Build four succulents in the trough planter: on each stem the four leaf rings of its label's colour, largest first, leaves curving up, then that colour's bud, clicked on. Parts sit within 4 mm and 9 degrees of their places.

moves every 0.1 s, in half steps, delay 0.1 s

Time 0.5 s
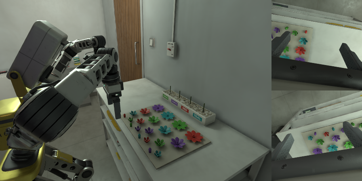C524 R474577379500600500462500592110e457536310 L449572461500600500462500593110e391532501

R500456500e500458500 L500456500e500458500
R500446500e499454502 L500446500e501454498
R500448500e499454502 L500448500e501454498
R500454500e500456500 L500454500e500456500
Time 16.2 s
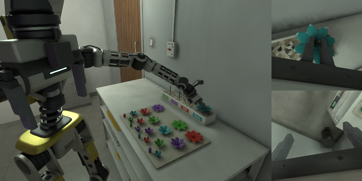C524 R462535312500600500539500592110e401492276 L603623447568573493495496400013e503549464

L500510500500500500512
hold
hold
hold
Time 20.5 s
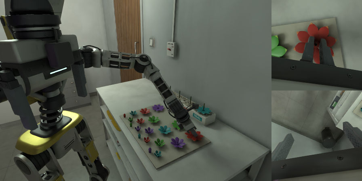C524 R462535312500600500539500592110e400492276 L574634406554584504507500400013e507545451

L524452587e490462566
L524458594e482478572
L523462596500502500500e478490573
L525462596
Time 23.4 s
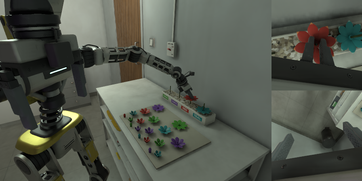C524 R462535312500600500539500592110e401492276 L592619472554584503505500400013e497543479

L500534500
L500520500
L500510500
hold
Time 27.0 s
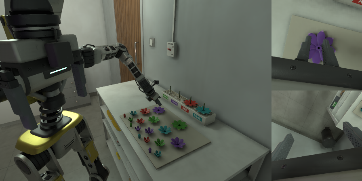C524 R462535312500600500539500592110e401492276 L537631477549584524544500410025e472538504

L500510485
hold
hold
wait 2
L500514500
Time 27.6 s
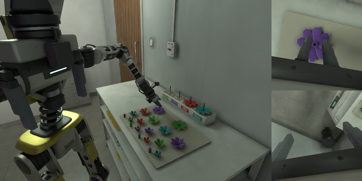C524 R462535312500600500539500592110e401492276 L537632475549584524543500410025e474539503

L500526500
L500532500500502500500
L500530500
L499520502
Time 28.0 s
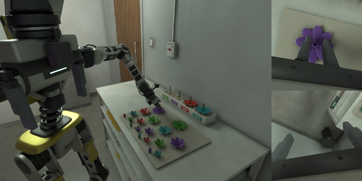C524 R462535312500600500539500592110e401492276 L537636475549584523542500409025e476540501

L498510499
hold
hold
L500502500500500500484
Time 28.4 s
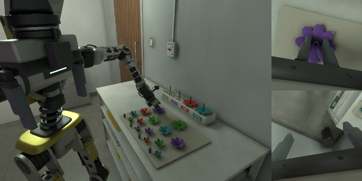C524 R462535312500600500539500592110e401492276 L537639475550584523542500409025e477541500

hold
hold
hold
L500500500
L500482500499500502495
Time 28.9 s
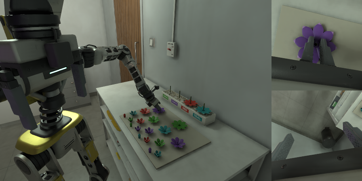C524 R462535312500600500539500592110e401492276 L537639475550584523542500409014e477541500

L503456503
L520428512
L540414521
L564424532
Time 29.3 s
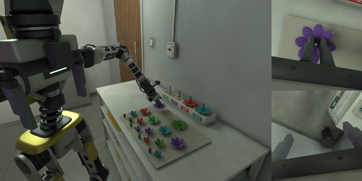C524 R462534312500600500539500592110e401492276 L541625477549584523542500409014e471537504

L581440543
L590452550
L594456551
L594458549
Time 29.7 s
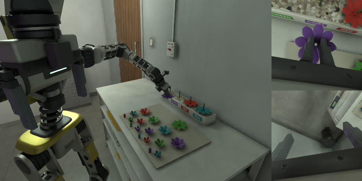C524 R462534312500600500539500592110e401492276 L559614487549584523542500409014e474537503

L590460550e543494472
L583466546e546492467
L570478538e543494464
L543502524
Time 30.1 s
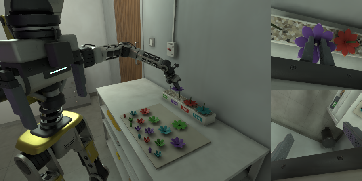C524 R462535312500600500539500592110e400492276 L575608496549584522542500409014e481536498

L518520511
L505520505
hold
hold
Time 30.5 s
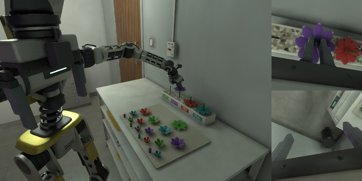C524 R462534312500600500539500592110e401492276 L580610498549584523542500409014e486537493

hold
L501500498499500498500
L501502498
L500506500
L500510500
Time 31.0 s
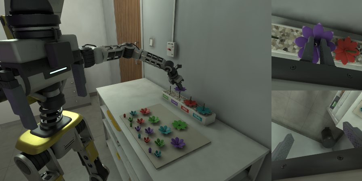C524 R462535312500600500539500592110e401492276 L580610498550584522542499409014e486537493

L500510500
L500512500
L500520500
L500532500
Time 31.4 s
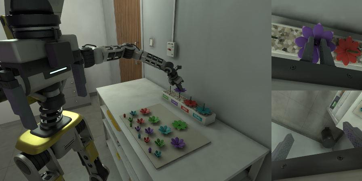C524 R462535312500600500539500592110e401492276 L580613498550584522542499409014e486537493

L500542500
L500546500
L501540498
L500532500
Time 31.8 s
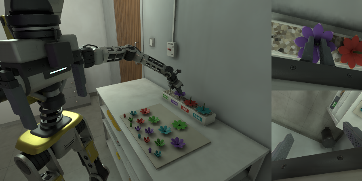C524 R462535312500600500539500592110e401492276 L580621498550584522542499409014e489541490

L500520500
L498510499
L500502500
hold
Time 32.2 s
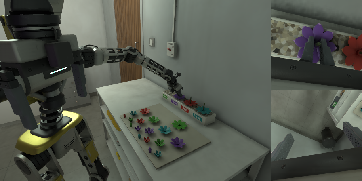C524 R462535312500600500539500592110e401492276 L580626498550584522542499409014e490543488

L500500500
hold
L500500500500500500511
hold
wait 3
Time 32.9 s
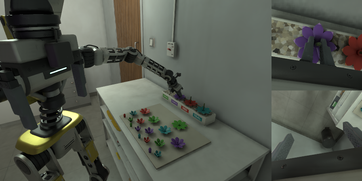C524 R462535312500600500539500592110e401492276 L580626498550584522542499409025e490543488

hold
L500496500
L500478500
L498456499
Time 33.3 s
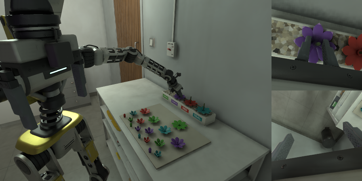C524 R462535312500600500539500592110e401492276 L580625498550584522542499409025e490543488

L497428489
L493412473
L485432442500508500500
L478466413500518500500
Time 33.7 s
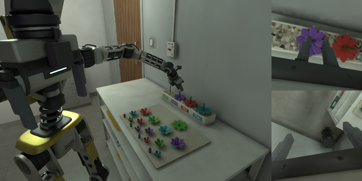C524 R462535312500600500539500592110e401492276 L578608491551584521540499408025e484536495

L476504400500520500500
L474530399500518500500e513496491
L472542397499518502500e520502481
L474542397499518502500e525508476
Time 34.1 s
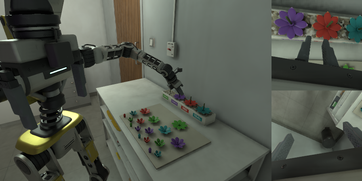C524 R462534312500600500539500592110e401492276 L573611473553583515528499404025e485536495

L472546399500518500500
L472544397500518500500
L472544397499518502500
L474542399500518500500
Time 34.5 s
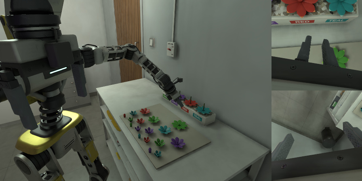C524 R462535312500600500539500592110e401492276 L566622448554584507514500401025e492539487

L475538410500516500500e530516459
L478534421500514500500e528514458
L488532447500508500500
L493530473500504500500
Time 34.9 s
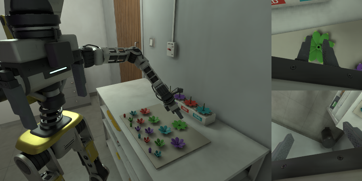C524 R462534312500600500539500592110e401491276 L562630431555584502504500400025e497543479

L497518489
hold
hold
hold
hold
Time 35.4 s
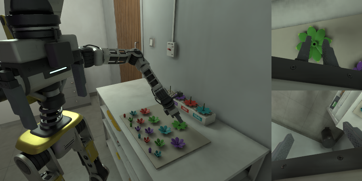C524 R462535312500600500539500592110e401491276 L562632430555584502503500400025e498544477

L501514502
L501528502
L500534500
L500530500
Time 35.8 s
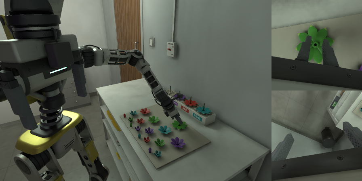C524 R462535312500600500539500592110e401491276 L562636430555584502503500400025e498546477

L500520500
L500510500
hold
hold
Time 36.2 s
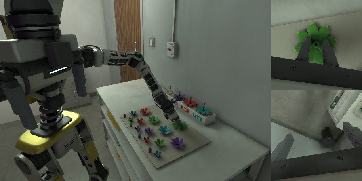C524 R462534312500600500539500592110e401491276 L562639430555584502503500400025e498548475

L500502500499500502485
hold
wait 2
L500498500500500500496
L499482502500500500504
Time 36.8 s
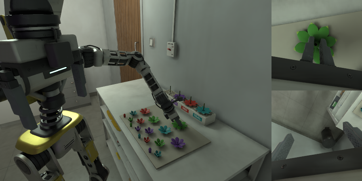C524 R462535312500600500539500592110e401491276 L562639430554584502504500400013e498548475

L501460511
L505448541500490500500
L506448574500480500500e478464544
L507456595500476500500
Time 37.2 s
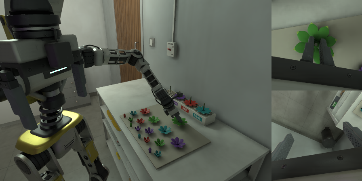C524 R462535312500600500539500592110e401492276 L562631436554584504508500400013e495542482

L507462604500476500500
L506466605502474501500
L506466605500474500500
L506466605500474500500
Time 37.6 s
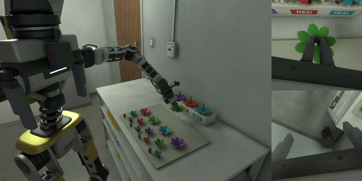C524 R462534312500600500539500592110e401492276 L563624455553584513524500403013e489539490

L506466607500474500500
L506466605502474501500
L506466605502474501500
L507464604501474498500
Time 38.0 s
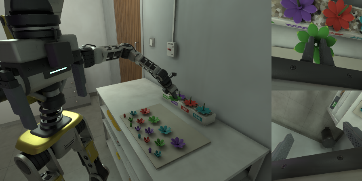C524 R462534312500600500539500592110e401492276 L565616478549584523542500409013e482537497

L506464605501474498500
L506466605500474500500
L507468604500474500500
L506468599500476500500
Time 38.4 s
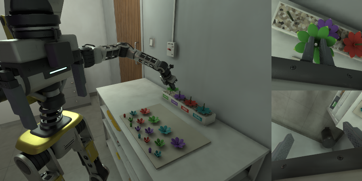C524 R462534312500600500539500592110e400492276 L566609501544584532559500419013e477536501

L503474594502476501500
L503496573502482501500e514496494
L503520549500488500500
L503530526501494498500
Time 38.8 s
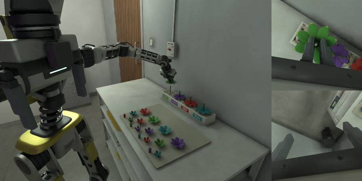C524 R462534312500600500539500592110e401491276 L567605520538584539571500430013e478536500

L499532510
L500518500
L501506498
hold
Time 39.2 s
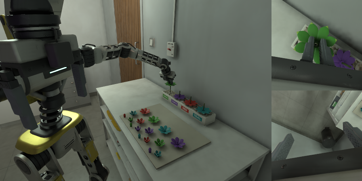C524 R462535312500600500539500592110e400491276 L567610523537584540573500432013e480537499

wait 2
L500502500
L500506500
L500510500
L500512500
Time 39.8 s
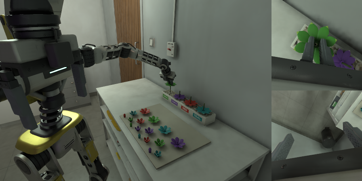C524 R462535312500600500539500592110e400491276 L567611523537584540573500432013e480537498

L500512500
L500520500
L500532500
L500542500
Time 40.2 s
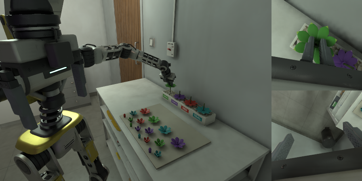C524 R462535312500600500539500592110e400491276 L567615523537584540573500432013e482539497

L500546500
L500540500
L500532500
L500520500
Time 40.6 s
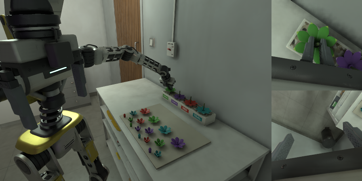C524 R462535312500600500539500592110e400491276 L567624523537584540573500432013e485542494

L500510500
hold
hold
hold
L500500500500500500512
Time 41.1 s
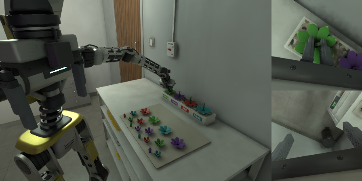C524 R462535312500600500539500592110e400491276 L567626523537584540573500432013e485543493

hold
hold
hold
L500488500
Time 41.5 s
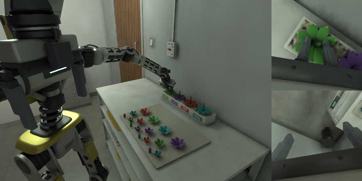C524 R462535312500600500539500592110e400491276 L567626523537584540573500432025e485543493

L500468500
L498444491
L492422475
L485428448500508500540
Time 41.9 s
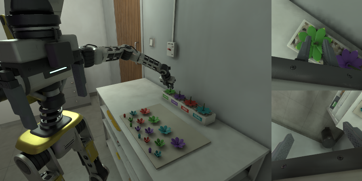C524 R462535312500600500539500592110e401491276 L567615521537584540573500432025e481538498

L479458419501518498540
L473492401502522499540
L471514395502522499540
L471524395501522498540
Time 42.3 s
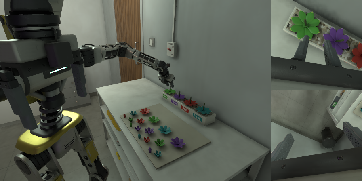C524 R462535312500600500539500592110e401491276 L562610504543583536564500423049e475536502

L471526395501520498520
L471524395501520496500
L471524395501520496500e520500489
L469524396501520498500e525502484
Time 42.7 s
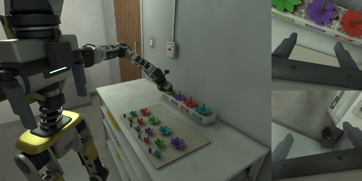C524 R462535312500600500539500592110e401491276 L556615482550581530552499414083e475537502

L472522393501522498500e531506477
L471524395501522498500e537508471
L471524395501520498500
L470524396501520498500
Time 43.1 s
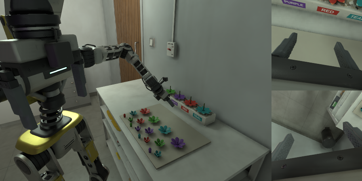C524 R462534312500600500539500592110e401492276 L549620459556580522538499407083e481538497

L469524394501520498500
L471524395501520498500
L471524395501520498500e547518442
L471522401501520498500
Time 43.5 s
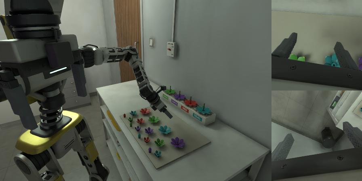C524 R462535312500600500539500592110e401491276 L543625436560579514524499403083e491542488

L473518410501518496500
L480520430501514498500
L489524458500508500500
L495520480500504500500
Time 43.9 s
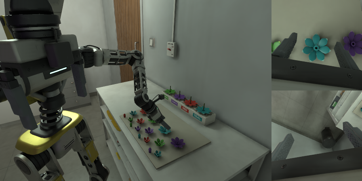C524 R462535312500600500539500592110e401492276 L538630419562578507512500401083e499547475

L498510493
hold
hold
L500516500
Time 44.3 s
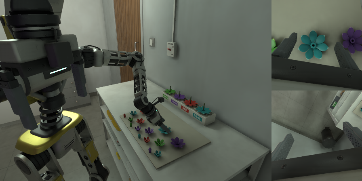C524 R462535312500600500539500592110e401492276 L538631418562578507511500401083e499548474

L500532500
L500538500e505514483
L500534500
L502522501
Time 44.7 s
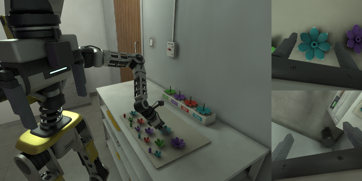C524 R462534312500600500539500592110e401492276 L538638418562578507511500401083e500551472

L499512502
hold
hold
L500500500500500500486
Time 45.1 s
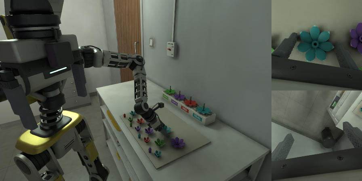C524 R462535312500600500539500592110e401491276 L538640418562578507511500401083e500552470

hold
hold
hold
L502498501
L511488505500500500495
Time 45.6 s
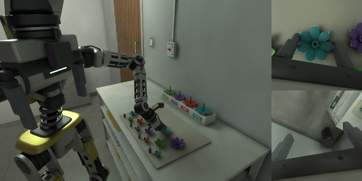C524 R462535312500600500539500592110e401492276 L538640418562578507511500401073e500552470

L528476512500502500500
L552466523
L574460533500504500500
L583458537500504500500
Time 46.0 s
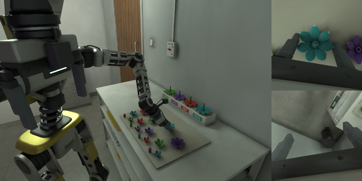C524 R462535312500600500539500592110e401492276 L546635421562578506510500401073e499549473

L587456538500504500500e498464516
L587454538500504500500
L587456538500504500500
L587456538500504500500
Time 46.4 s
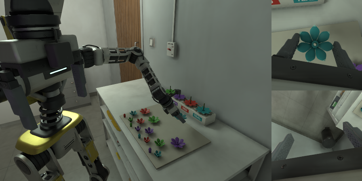C524 R462535312500600500539500592110e400492276 L564625430562578504507500400073e498542477

L587456538501506498500
L587456538
L585456538500504500500
L585456538500504500500e513484475
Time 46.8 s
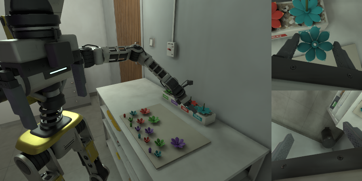C524 R462534312500600500539500592110e400492276 L585615439563578502503500400073e500538476

L583458537500506500500
L574468533
L561484527501504498500
L537504516
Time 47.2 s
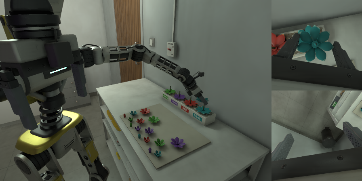C524 R462535312500600500539500592110e401491276 L600608445563578500501499400073e502537470

L516518509
L503516503502500501500
hold
hold
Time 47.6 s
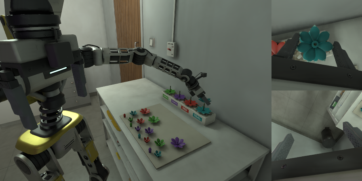C524 R462535312500600500539500592110e401492276 L603611447563578500500500400073e504541465

L500502500
hold
hold
L501500498
L502502499
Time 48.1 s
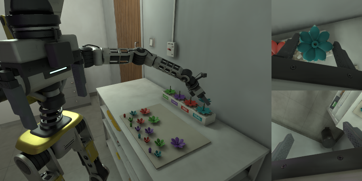C524 R462535312500600500539500592110e401492276 L603611447563578500500500400073e504541465

L502508501
L502510501
L500510500
L500512500
